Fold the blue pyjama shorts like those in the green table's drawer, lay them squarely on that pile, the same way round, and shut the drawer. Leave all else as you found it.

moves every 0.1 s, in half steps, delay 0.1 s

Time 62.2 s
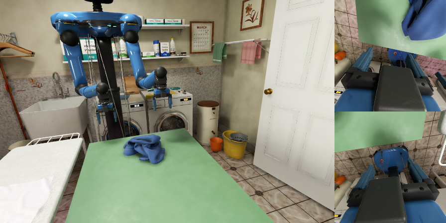C519 R394606518500600500405500468094e335557571 L488585515500600500405500468094e449550580

hold
L509502507498502500500
L520504518494504501500
L535508531490508499500
L552510543486512499500
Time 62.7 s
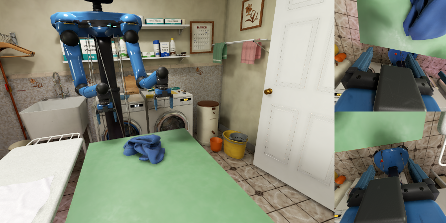C519 R394606518500600500405500468094e335557571 L493586519500600496404499472094e449551584

L559512549484514500500
L559514551484514500500
L561514550484514500500
L559512549484512500500
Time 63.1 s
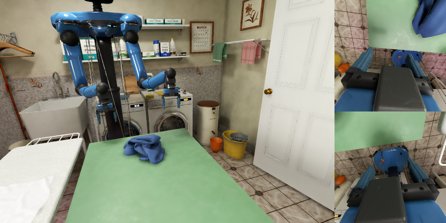C519 R394606518500600500405500468094e335557571 L506589530499599483402496483094e450553592

L559512549484512500500
L559512549484514498500
L559512551484514498500
L559512551484514500500
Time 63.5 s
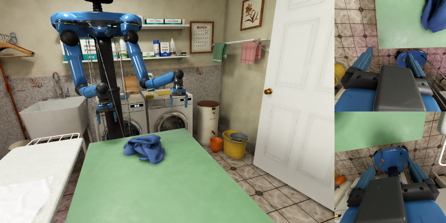C519 R394606518500600500405500468094e335557571 L519592541497596471400495494094e454553597

L559512551484512500500
L559512551484512500500
L559512551484514500500
L559510551484514498500
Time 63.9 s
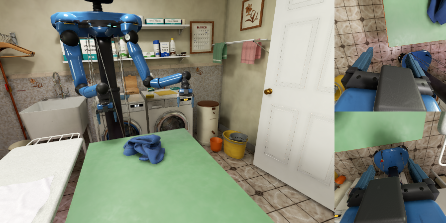C519 R394606518500600500405500468094e335557571 L532595552493591459400494505094e461551601

L557510549484512498500
L557510551484512500500
L559510551484514500500
L559510551484514500500
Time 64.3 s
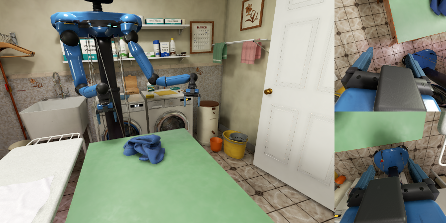C519 R394606518500600500405500468094e335557571 L545597563488585449401496517094e473546605

L559512551484512500500
L559512551484512500500
L551508545488512499500
L538504535492508499500
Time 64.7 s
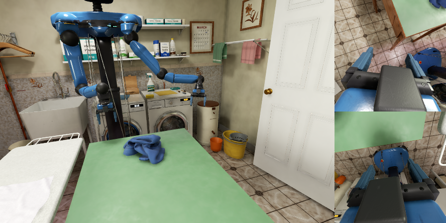C519 R394606518500600500405500468094e335557571 L558600574482578440404499527094e491533610

L520504520494504499500
hold
L500500500
hold
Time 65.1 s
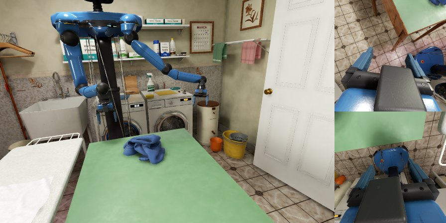C519 R394606518500600500405500468094e335557571 L561600577482576438404500528094e496528612

hold
R496494496498500500500 L487500493502500502500
R491486493496500498500 L470498485503500506497
R483478486492502499500 L447494471505498510500
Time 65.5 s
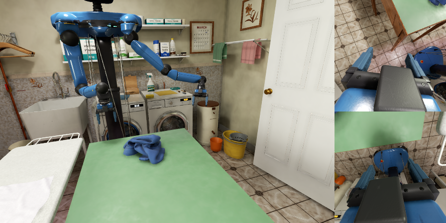C519 R393604517500600499405500468094e334557571 L558600575480577439404498528094e493532611

R474470476490502497500 L424492459505498514494
R471464473488502497500 L411492452506498516500
R471462473488502497500 L409492451508496517500
R473464472488502497500 L411492450508496517500
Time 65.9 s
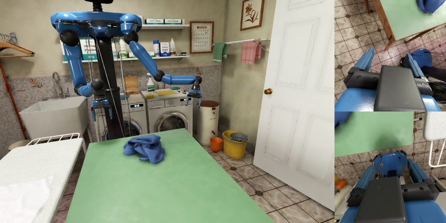C519 R387597512503599490405499470094e331557573 L540598565474578443404486525088e477544607

R473464472486502497500 L413492452506498518496
R473464474486502497500 L413492452506498518500
R471464475488502497500 L413492450506498518497
R471464475488502497500 L413492452506498518500
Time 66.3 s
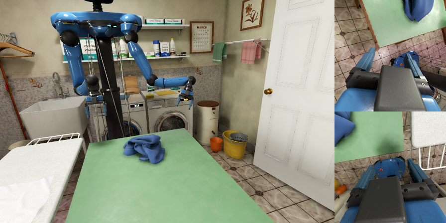C519 R381589506505598480404499472094e329557575 L521596554465577446406473522081e463550604

R473462472488504497500 L411492452506498518500
R473462472488504497500 L413492452506496516500
R471464473486502497500 L413492452506496516496
R471464475486502497500 L413490452506498518500
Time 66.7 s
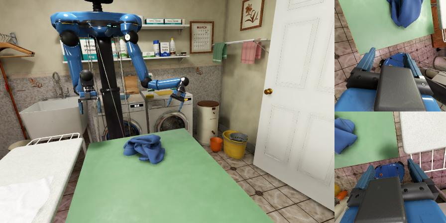C519 R374581500507595470404499474094e328557577 L501595544458575449410461518077e452554603

R474462476488502497500 L413490452506498518497
R473462474488502499500 L413490452506498518500
R471464473488502499500 L413490452506498518500
R471464473488502497500 L415492452506496516500
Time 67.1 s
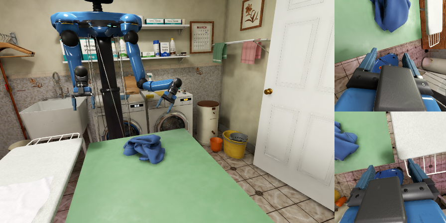C519 R368572494508592461403498475094e328557577 L481593533449571452415448514074e444556603

R473464474486502497500 L415490452506496516496
R473462474486504497500 L413490452508498517500
R471462475488504497500 L415490450506498518497
R471462475488502497500 L415490450506496518500
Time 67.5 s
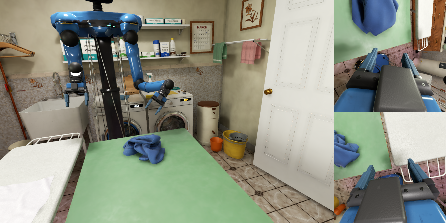C519 R362564488509587452403498478094e328557576 L462591522441567455422438508067e438556603

R473462472488502497500 L415490452506496516500
R473462472488502497500 L415490452506496516500
R471462475486502497500 L415490450506496518496
R471462475486502497500 L415490450506498518500
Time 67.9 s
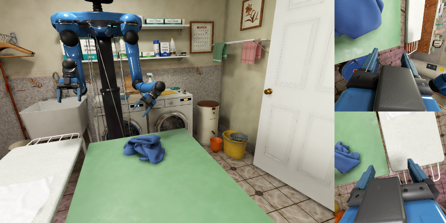C519 R356556482511582444402498479094e329557574 L443589511435562457430428502063e436556603

R471462475488502497500 L415488450506498516500
R473462474488502497500 L415488450506496516500
R473462474488504497500 L417490450506496518495
R471460473486504497500 L415490448506496518500
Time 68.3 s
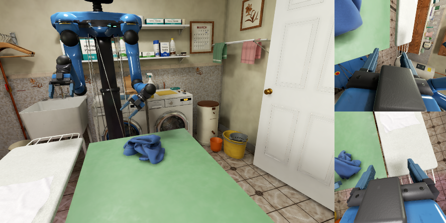C519 R351548477512577437402499480094e329557572 L425587502429557458438421498058e435556600

R471462475486502497500 L417488448506496516500
R471462475488502497500 L415488450506496516500
R471460475488502497500 L415490450506496516495
R471460475488502497500 L417488448506496518500
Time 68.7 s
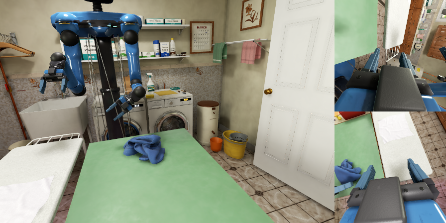C519 R343538471512569428402499483094e329556567 L404584490423549459450414491053e434555592

R471462475488504497500 L417488448506496518500
R473462474488504497500 L417490450508496515500
R473462474486502497500 L417488450508496515497
R476466478488502497500 L427488455505498514500
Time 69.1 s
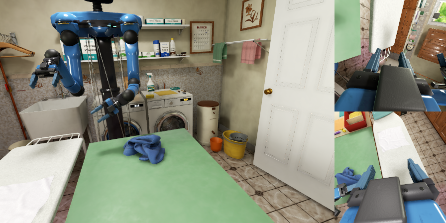C519 R337530465512561422401500485094e328556561 L385582479418541460462409485050e431552582

R480474484492502499500 L444492465503498510500
R489484491494500499500 L468494479501498506500
L489498491
R500498502
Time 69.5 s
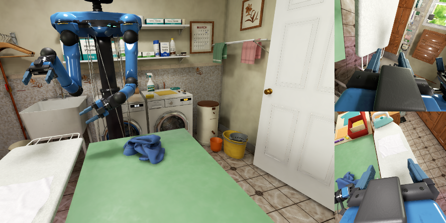C519 R334526462512557419401500485094e328555559 L376581474416538460466407483050e429550576

hold
hold
R500500500
hold
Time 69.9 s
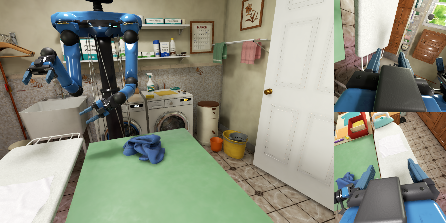C519 R334526462512557419401500485094e327555559 L377581474417538460466407483050e429550576

B500503500
B501509500
B501515500
B502520500
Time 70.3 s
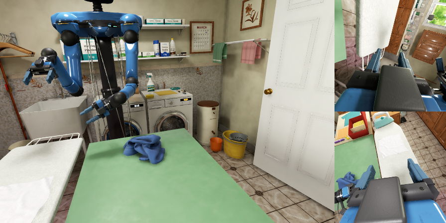C519 R337526463513557419401501485094e331555560 L379581474417538460466408483050e432550577

B502525501
B503531501
B503536500
B503540500
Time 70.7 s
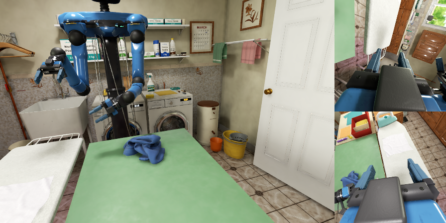C519 R351526466513557419401500485094e344555563 L393581477417538460466407483050e445550580

B503544501
B504549501
L504498502 B505553501
B505556501
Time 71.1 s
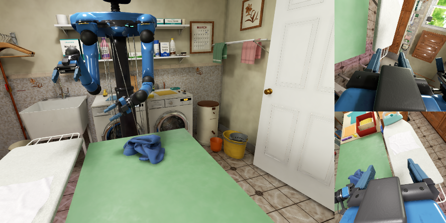C519 R372526471513557419401500485094e365555568 L414581483417538460466407483050e466550586

B505559501
B505562501
B505564500
B505566500
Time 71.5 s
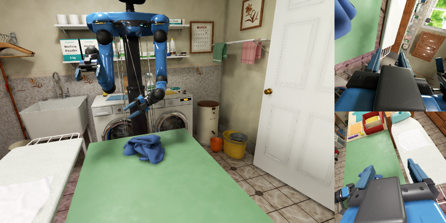C519 R399526478513557419401500485094e392555575 L442581489417538459466407483050e493550593

B505567501
B506568501
B506568501
B506568501
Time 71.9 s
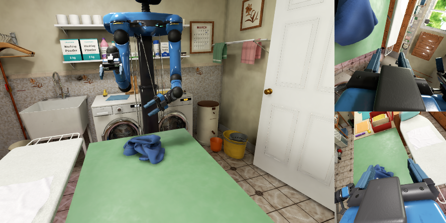C519 R426526484513557419401500484094e414555580 L468581496417538459466407483050e515550598

B505567501
B505566501
B505565501
B505562501
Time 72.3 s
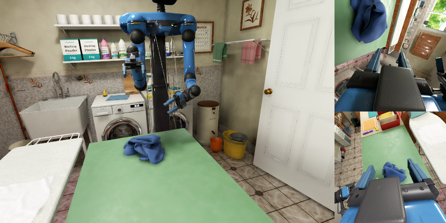C519 R459526492513557419401500484094e451555590 L501581504417538459466407483050e552550608

B505559501
B505557501
B505554501
B504550500
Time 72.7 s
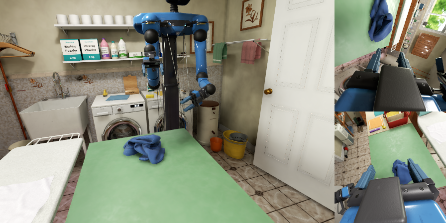C519 R484526499513557419401500484094e476555596 L527581511417538459467407483050e577550614

B504546500
B503542501
B503537501
B503531500
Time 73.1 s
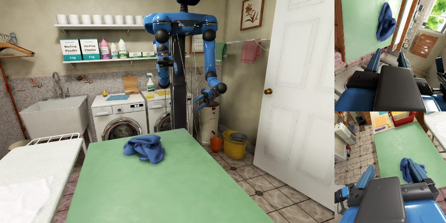C519 R503526504514557419401500484094e494555600 L545581516417538458467407483050e595550619

B502526500
B502521501
B502516500
B501510500
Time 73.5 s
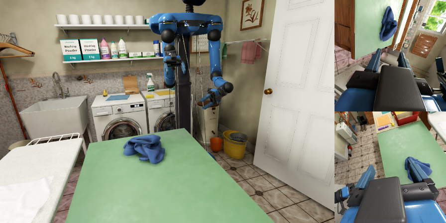C519 R513526506514557419401500484094e504555603 L555581518417538458467407483050e605550621

B500505500
B501501500
B504501499
B508503498
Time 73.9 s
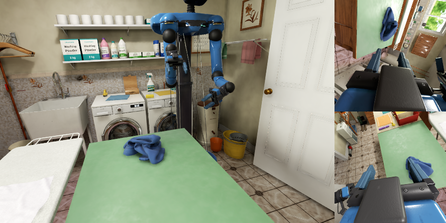C519 R514526506514557419401500484094e505555603 L556581518417538458466407483050e606550622

B512504496
B516505495
B519506495
B522508494
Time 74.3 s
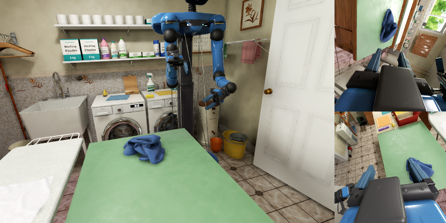C519 R516526501513557419401500485094e509555598 L558581512417538460466407483050e610550615

B525508492
B528509491
B530509491
B532510491
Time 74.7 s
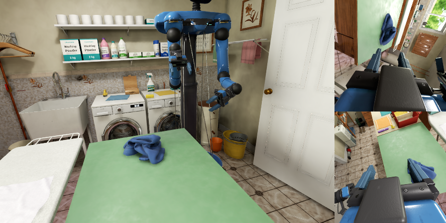C519 R519526491510557419401500488094e515555588 L562581502416538462466407484050e617550603

B534511490
B536512490
B536512489
B537512489
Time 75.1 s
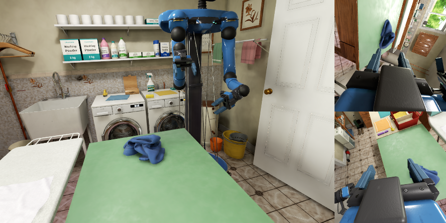C519 R525526479508557418400500491094e523555576 L567581488414538465465407485050e625550588

B537512489
B537511489
B536511489
B535511490
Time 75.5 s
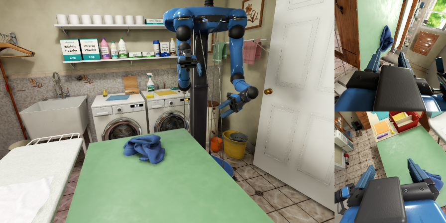C519 R528526467505557418400500494094e529555566 L571581475413538467465407486050e631550575

B534511490
B533511490
B531510491
B529509492
